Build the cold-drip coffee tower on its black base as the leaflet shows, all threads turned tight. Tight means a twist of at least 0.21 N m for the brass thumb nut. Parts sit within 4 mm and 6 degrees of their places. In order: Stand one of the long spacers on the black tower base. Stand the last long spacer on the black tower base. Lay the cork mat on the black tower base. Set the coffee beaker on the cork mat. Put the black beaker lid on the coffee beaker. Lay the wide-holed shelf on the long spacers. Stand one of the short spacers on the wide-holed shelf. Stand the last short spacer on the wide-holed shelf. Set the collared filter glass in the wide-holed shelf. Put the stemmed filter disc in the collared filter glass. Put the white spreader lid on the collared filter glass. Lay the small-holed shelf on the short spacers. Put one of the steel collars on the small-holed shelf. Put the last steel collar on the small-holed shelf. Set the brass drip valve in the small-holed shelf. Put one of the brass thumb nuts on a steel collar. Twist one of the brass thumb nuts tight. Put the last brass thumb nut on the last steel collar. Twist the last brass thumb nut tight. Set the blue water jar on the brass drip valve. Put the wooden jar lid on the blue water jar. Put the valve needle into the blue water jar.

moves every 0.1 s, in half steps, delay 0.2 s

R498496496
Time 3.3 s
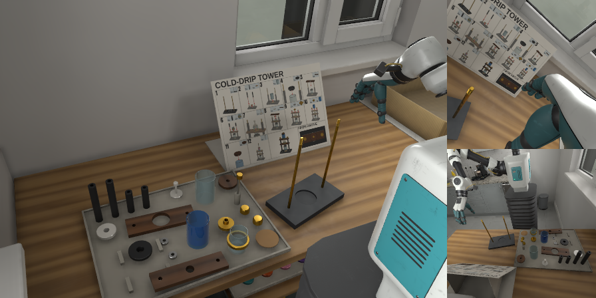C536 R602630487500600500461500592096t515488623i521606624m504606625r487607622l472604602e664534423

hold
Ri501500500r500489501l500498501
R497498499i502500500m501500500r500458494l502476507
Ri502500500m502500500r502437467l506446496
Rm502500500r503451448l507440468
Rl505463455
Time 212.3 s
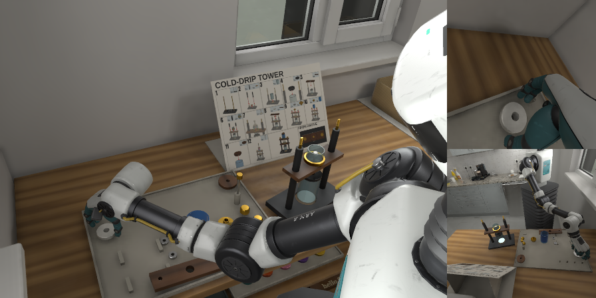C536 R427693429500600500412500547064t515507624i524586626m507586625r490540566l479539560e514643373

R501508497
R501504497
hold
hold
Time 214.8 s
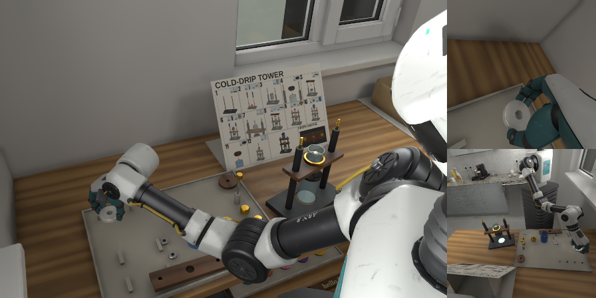C536 R432677430500600501412499547045t515517624i524578625m506577625r490542557l478542551e518646375

R573404509
R573404509
R573404509
R573404509
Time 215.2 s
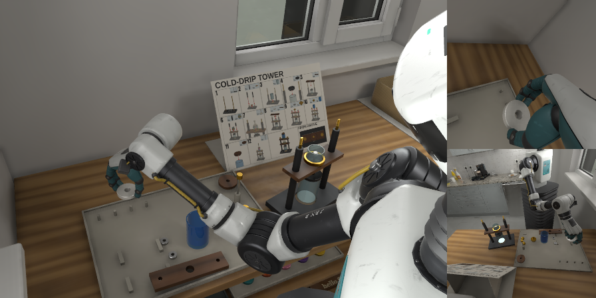C536 R446659432500600501412499547045t515517624i524578625m507577625r490543556l478542551e526647382

R573404509
R571406510
R567410510t502512498r500501500
R559420507
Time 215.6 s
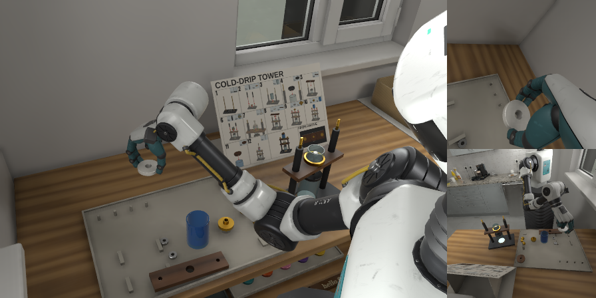C536 R460641435500600501412499547045t515517624i524578625m507577625r490543556l478542551e536643394

R549434505
R532454502
R515476499
hold
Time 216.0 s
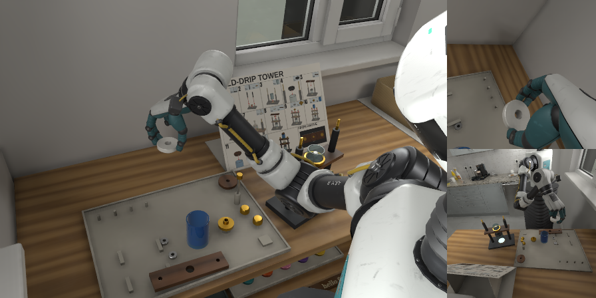C536 R472626437500600501412500547045t515517624i524578625m507577625r490543556l478542551e547634409

hold
hold
hold
hold
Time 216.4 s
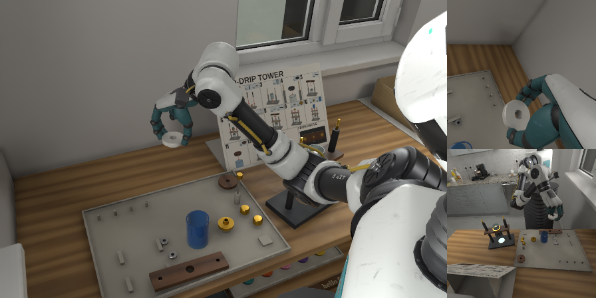C536 R474624437500600500412500547045t515517624i524578625m507577625r490543556l478542551e550631412

B499498497
B495494487
B489487472
B483480459
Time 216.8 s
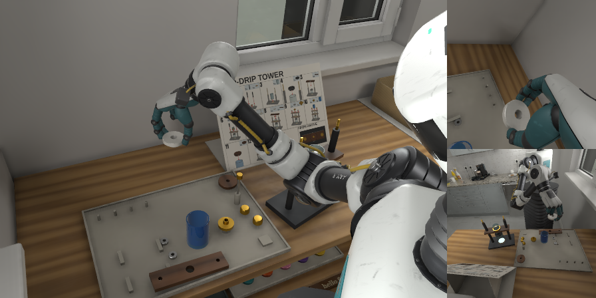C536 R475624438500600500412500548045t516517624i524578625m507577625r490543556l478542551e551631412

R512494501 B478475448
B475472440
B473470435
B473470434
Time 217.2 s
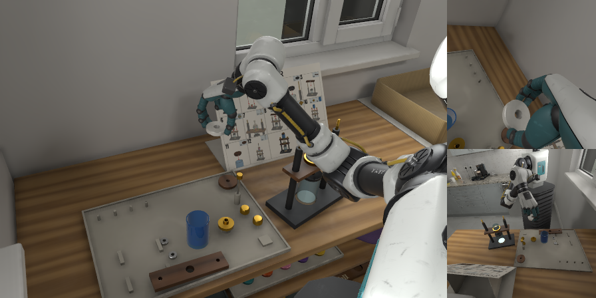C536 R504623452500600500419500559045t516517624i524578625m507577625r490543556l478542551e574630416

B474471437
B477474443
R496496495500500500500 B482479454
R494496496 B487485467
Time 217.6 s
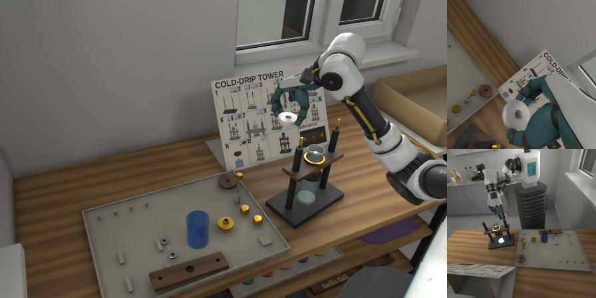C536 R549623464500600500432500573045t516517624i524578625m507577625r490543556l478542551e609631416

B492491481
hold
hold
hold
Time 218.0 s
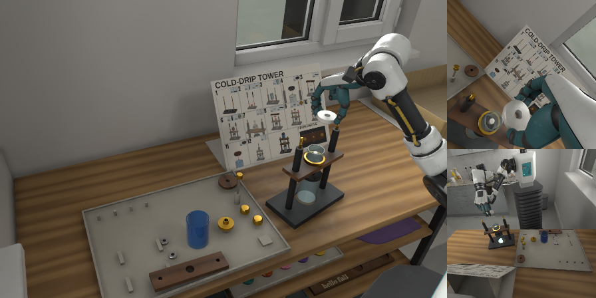C536 R570623466500600500438500579045t516517624i524578625m507577625r490543556l478542551e628631413

hold
hold
hold
hold
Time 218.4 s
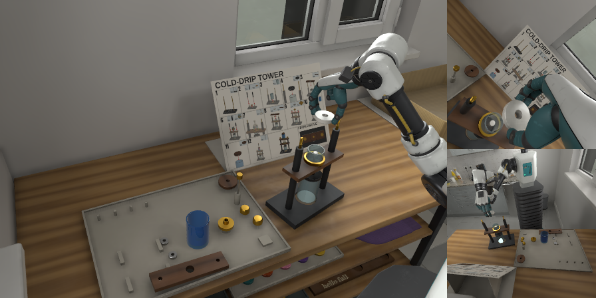C536 R568623467500600500438500579045t516517624i524578625m507577625r490543556l478542551e628631413

hold
hold
hold
hold
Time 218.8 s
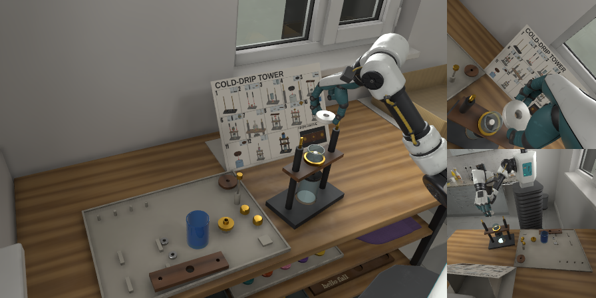C536 R568623467500600500438500579045t516517624i524578625m507577625r490543556l478542551e628631413

R497514499
R494534501
R493560499
R493572499
R497572499
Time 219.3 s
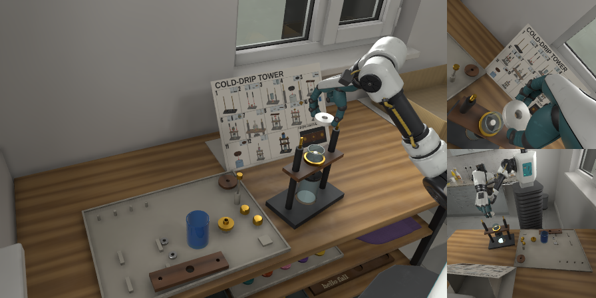C536 R568625467500600500438500579045t516517624i524578625m507577625r490543556l478542551e628633411

R499564498
R498548496
R498536496
R499518498
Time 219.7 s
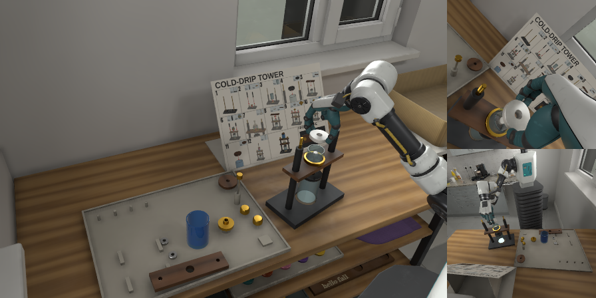C536 R567641467500600500438500579045t516517624i524578625m507577625r490543556l478542551e631639405

hold
hold
hold
R498498496500498500500
